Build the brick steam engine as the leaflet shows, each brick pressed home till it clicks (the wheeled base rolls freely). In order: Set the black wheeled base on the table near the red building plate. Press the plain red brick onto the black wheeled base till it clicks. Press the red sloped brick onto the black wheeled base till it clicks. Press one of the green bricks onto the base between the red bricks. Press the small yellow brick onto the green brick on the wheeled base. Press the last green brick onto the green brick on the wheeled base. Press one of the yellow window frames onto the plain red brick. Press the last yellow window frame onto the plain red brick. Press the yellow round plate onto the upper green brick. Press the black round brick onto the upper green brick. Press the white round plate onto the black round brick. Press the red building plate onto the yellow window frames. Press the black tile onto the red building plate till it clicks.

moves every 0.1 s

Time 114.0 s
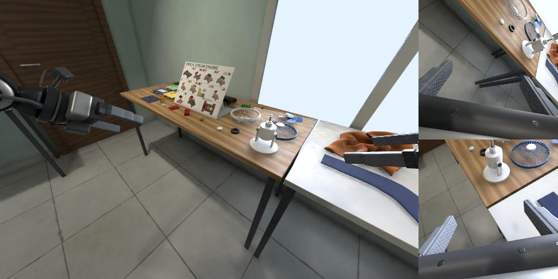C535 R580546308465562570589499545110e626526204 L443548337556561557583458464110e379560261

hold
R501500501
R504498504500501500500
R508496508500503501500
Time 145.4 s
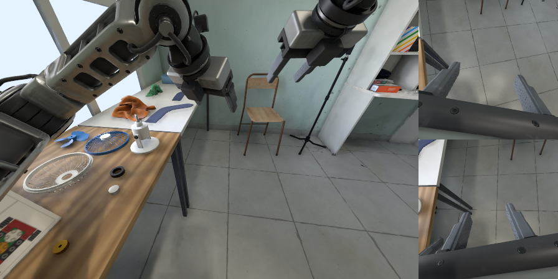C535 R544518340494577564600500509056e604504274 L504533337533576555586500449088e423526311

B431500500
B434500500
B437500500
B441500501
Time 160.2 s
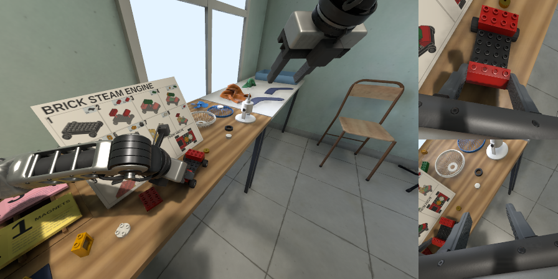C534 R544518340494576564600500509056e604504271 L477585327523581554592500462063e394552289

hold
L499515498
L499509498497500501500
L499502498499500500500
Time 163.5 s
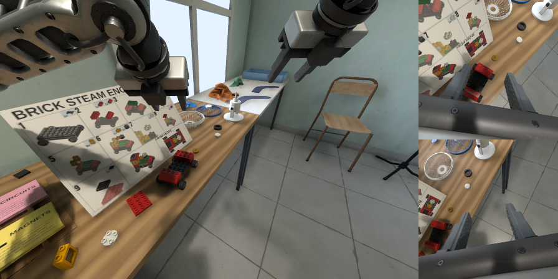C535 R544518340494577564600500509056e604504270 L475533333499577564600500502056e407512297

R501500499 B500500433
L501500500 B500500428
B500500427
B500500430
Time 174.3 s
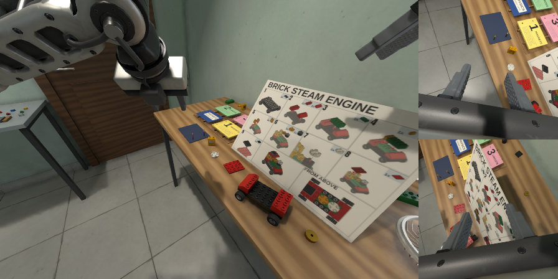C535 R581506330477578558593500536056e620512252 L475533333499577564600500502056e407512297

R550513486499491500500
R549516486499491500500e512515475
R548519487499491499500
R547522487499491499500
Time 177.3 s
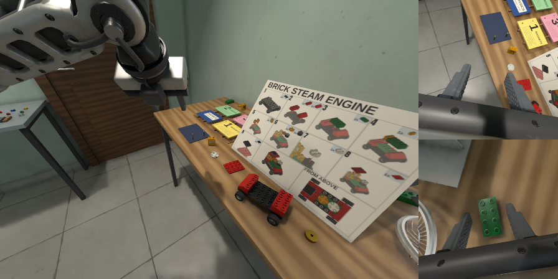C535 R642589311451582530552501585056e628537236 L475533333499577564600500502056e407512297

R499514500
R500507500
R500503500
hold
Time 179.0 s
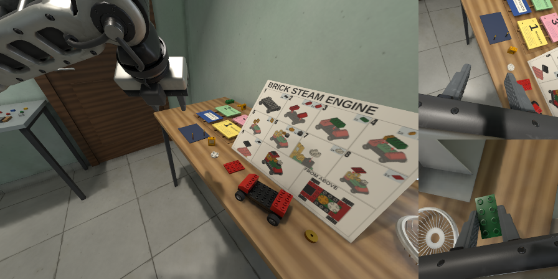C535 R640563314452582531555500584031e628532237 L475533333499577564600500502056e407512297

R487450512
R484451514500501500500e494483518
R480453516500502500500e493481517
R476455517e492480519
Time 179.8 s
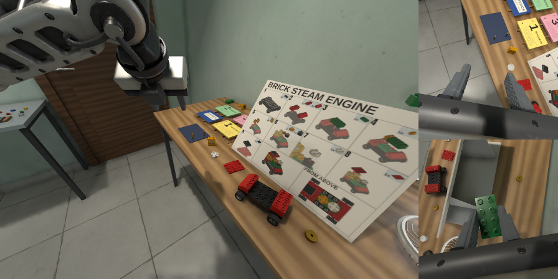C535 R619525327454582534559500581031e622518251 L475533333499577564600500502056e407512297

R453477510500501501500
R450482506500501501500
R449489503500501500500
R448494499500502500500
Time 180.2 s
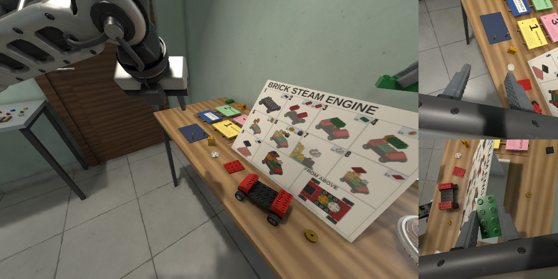C535 R598517330455582535560500580031e620516253 L475533333499577564600500502056e407512297

R447499495
R448504492500501501500e501499497
R450510490500501501500
R451514488500502501500
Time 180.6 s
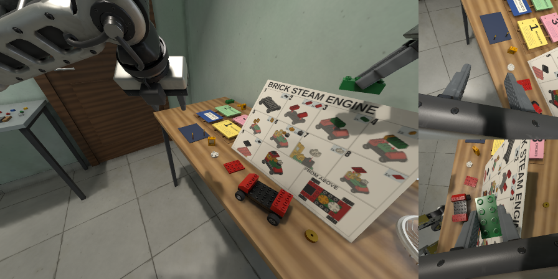C535 R575518327455582536562499578031e621516253 L475533333499577564600500502056e407512297

R453520486
R455524485500501500500
R459529484500501500500
R462533484500501501500
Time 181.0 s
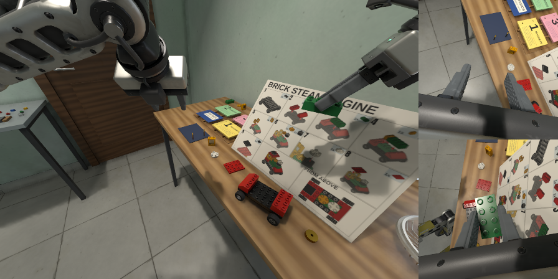C535 R555529320456582537564499577031e621518253 L475533333499577564600500502056e407512297

R467538484500502501500
R471542485e501507500
R475545487499501500500e502507500
R480547489499501500500
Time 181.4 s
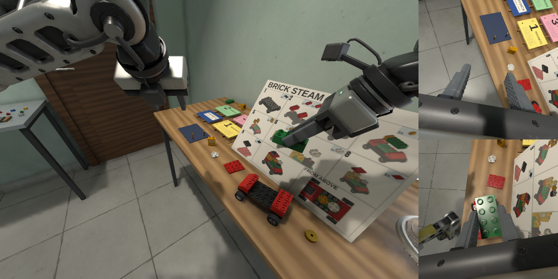C535 R542547314457582538566500575031e622522253 L475533333499577564600500502056e407512297

R485548491500502500500
R489548493
R493543495500501500500
R496536497
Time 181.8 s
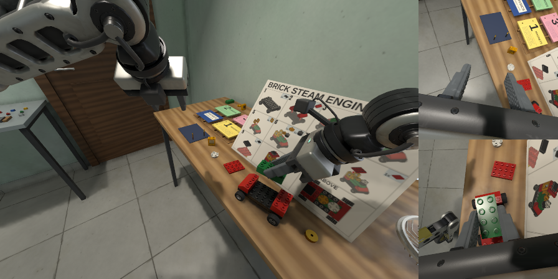C535 R537567311458582538567500574031e622528254 L475533333499577564600500502056e407512297

R498529499500501500500
R499522499
R500512500
R501504500
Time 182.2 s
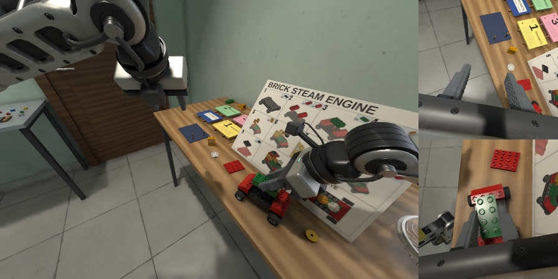C535 R536577310458582539568500574031e622532254 L475533333499577564600500502056e407512297

hold
hold
hold
R501501501
R501503501
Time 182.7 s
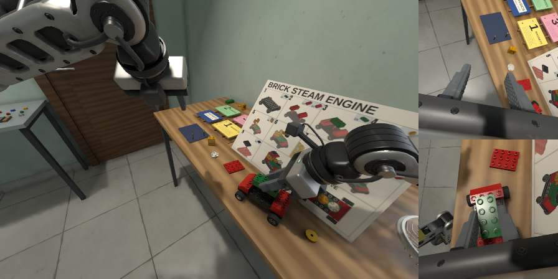C535 R536577310458582539568500574031e623532254 L475533333499577564600500502056e407512297

R500506500
R500507500
R500506500
R500504500
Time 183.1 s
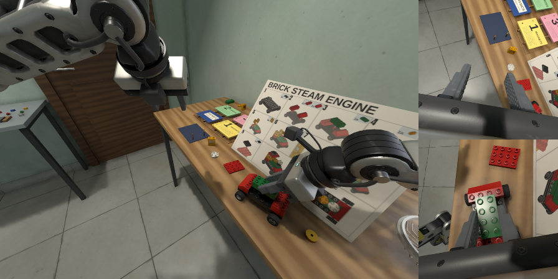C535 R536580310458582539568500574031e623533254 L475533333499577564600500502056e407512297

hold
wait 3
R500501500
R500503500e501497499
R500506500
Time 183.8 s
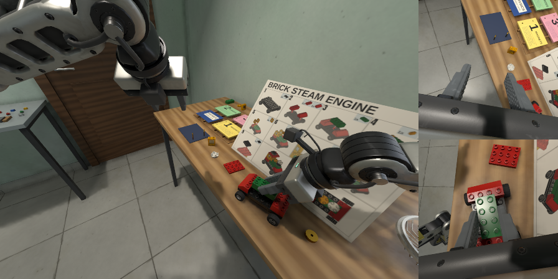C535 R536581310458582539568500573031e623533254 L475533333499577564600500502056e407512297

R500506500
R500506500
R500505500
R500505500
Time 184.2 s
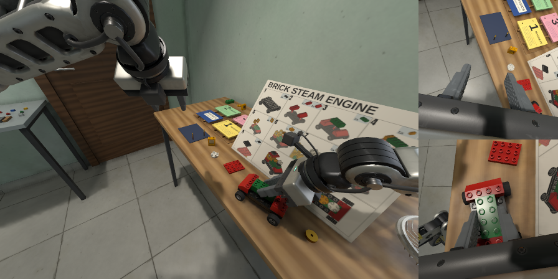C535 R536583310458582539568500573031e622534254 L475533333499577564600500502056e407512297

R500508500499500499500
R500512500
R501516499497500498500
R502518499
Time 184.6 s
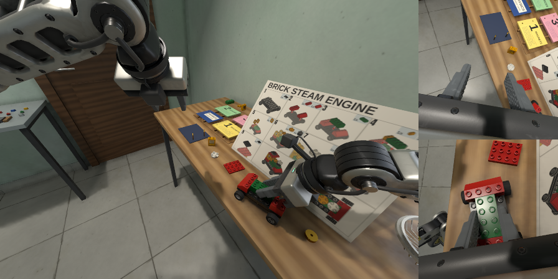C535 R536584311458582539568500574031e622534255 L475533333499577564600500502056e407512297

hold
R502515498
R502508498497500498500
R502502498499500499500
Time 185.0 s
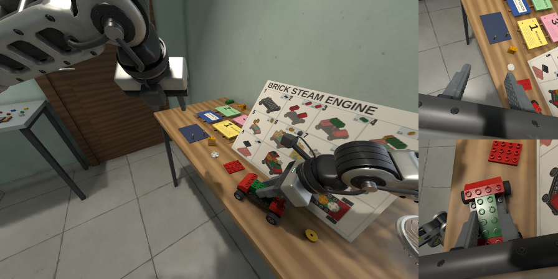C535 R536584311458582539568500574031e622535255 L475534333499577564600500502056e407512297

R501500499499500500500
hold
R500500500
hold
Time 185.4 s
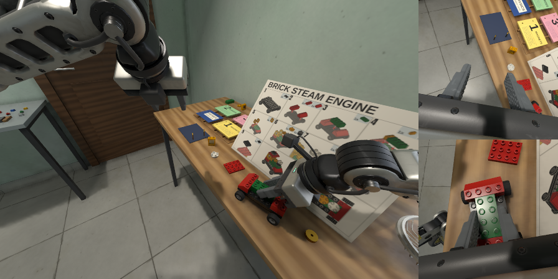C535 R536584311458582539568500574031e623534254 L475533333499577564600500502056e407512297

hold
hold
hold
hold
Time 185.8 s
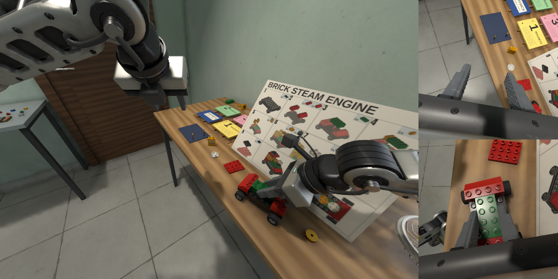C535 R536584310458582539568500574031e623534254 L475533333499577564600500502056e407512297

R500501499
hold
hold
hold
hold
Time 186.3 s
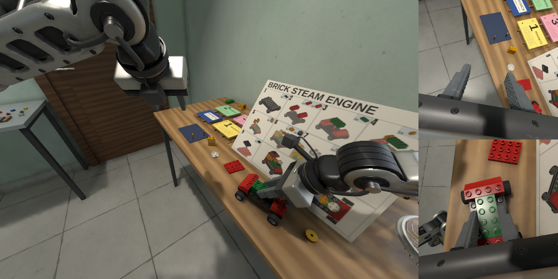C535 R536584310458582539568500574031e623535254 L475533333499577564600500502056e407512297

R500500500499500500511
hold
R500500500500500500500
hold
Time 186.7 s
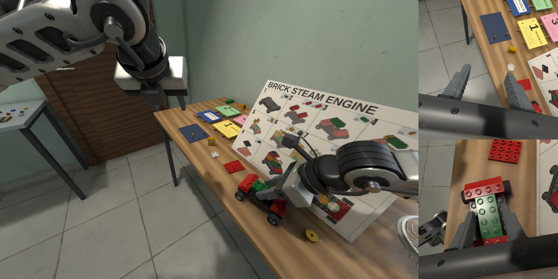C535 R536584310458582539568500574042e623534254 L475533333499577564600500502056e407512297

R500495500
R500486500
R501476501500502500500
R502468501500507500500
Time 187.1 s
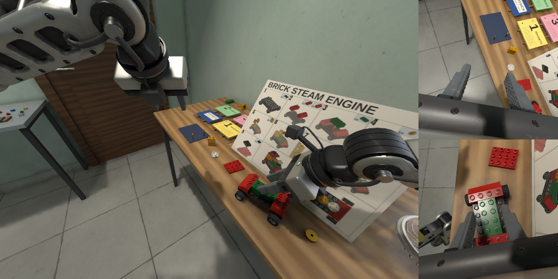C535 R537577310459582540570500572042e623533254 L475533333499577564600500502056e407512297

R507462501500512500514
R513459501500515500500e501481494
R520458501500517500500e502481490
R525460502500519500500e503484488
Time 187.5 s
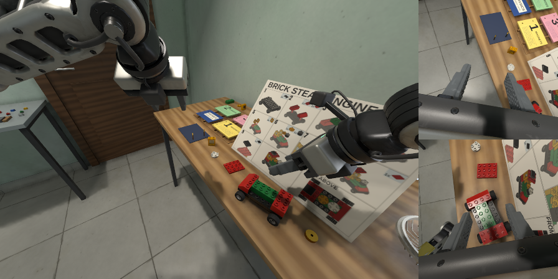C535 R543559311469582549584500554056e623525251 L475533333499577564600500502056e407512297

R530463502500519500500
R533465501500518500500
R535468501500518500500
R537469501500519499500
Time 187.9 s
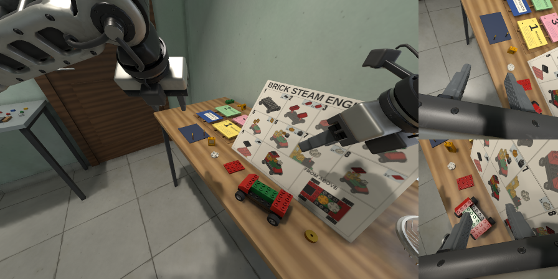C535 R558544311483582555596500528056e625521245 L475534333499577564600500502056e407512297

R539471501499519499500
R540473500500519500500
R541474500500518500500
R542475500500518500500
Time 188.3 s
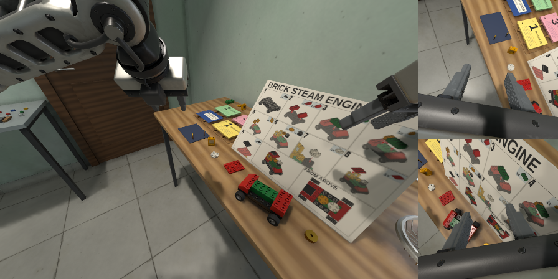C535 R576532311499582557600501501056e626520240 L475533333499577564600500502056e407512297

R543477500500519500500
R544479499500519499500
R545481499500518499500e500496493
R546482499500519499500e500495493
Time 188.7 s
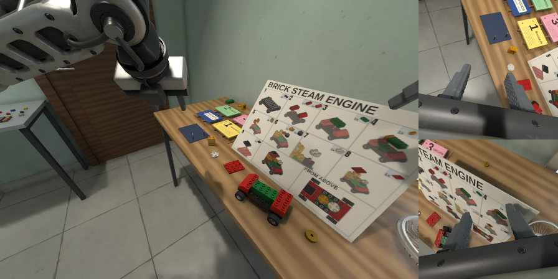C535 R595523311515582555596500473056e626519237 L475533333499577564600500502056e407512297

R547484499500519500500
R546486499500518500500
R547488498500518499500
R547490498500519499500
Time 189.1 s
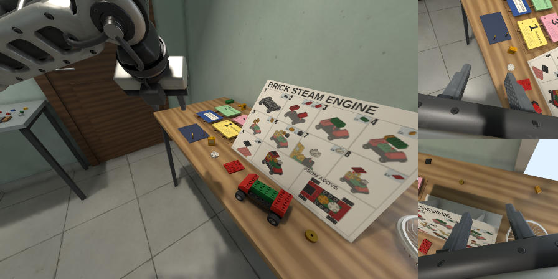C535 R616517310530582549585500447056e627518235 L475533333499577564600500502056e407512297

R548494498500519499500
R548498498500519499500
R548503498500518500500
R547507498500518500500
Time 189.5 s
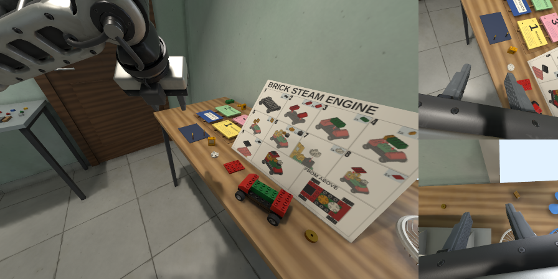C535 R636517309542582538567500426056e627519235 L475533333499577564600500502056e407512297

R546513498500519499500
R544519497500519499500
R540524497501518499500
R536530497500518499500
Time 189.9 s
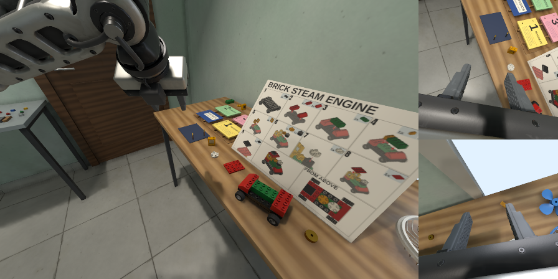C535 R655526307551582525544500410056e627522235 L475533333499577564600500502056e407512297

R531535497500519500500
R526538497500519500500e501506498
R522541497500518500500e501505499
R518542497500518499500
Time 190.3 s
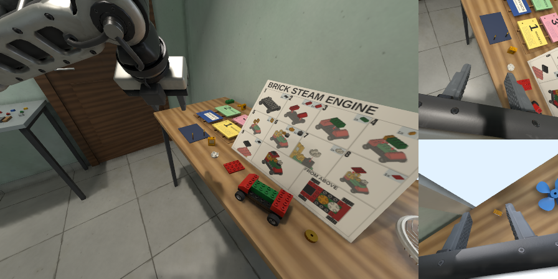C535 R666543306556582509517500401056e628525235 L475533333499577564600500502056e407512297

R515544497500518499500
R511545498500518500500
R508546498501518500500
R506546497501518500500
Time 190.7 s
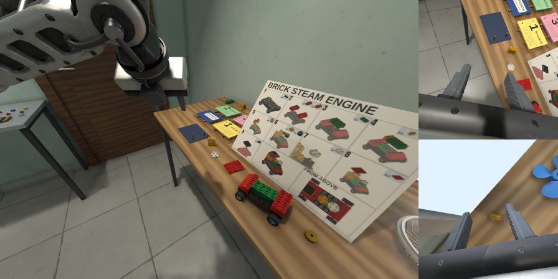C535 R671563305557582494489500401056e628528237 L475534333499577564600500502056e407512297

R504544497500518500500
R502541498500516500500
R501537498500514500500
R500532498500513500500
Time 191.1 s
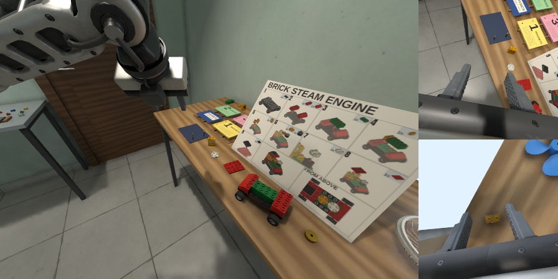C535 R672580304554582480466500406056e626532243 L475534333499577564600500502056e407512297

R499523499500510500500
R500511500
R500502500
hold
hold
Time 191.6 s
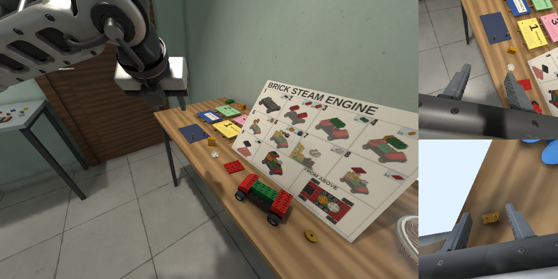C535 R672585304553582477460500408056e625534247 L475534333499577564600500502056e407512297

hold
R500506499
R500513499
R500516499e500501500
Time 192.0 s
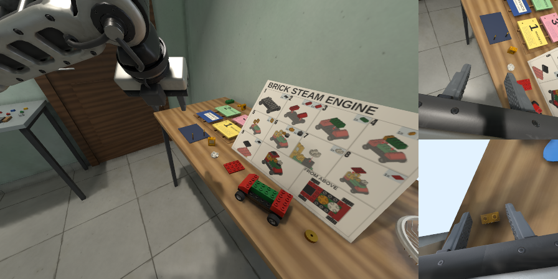C535 R672588303553582477460500408056e625535246 L475534333499577564600500502056e407512297

R499515500e500501500
R499513500e500501501
R500509500
R500504500
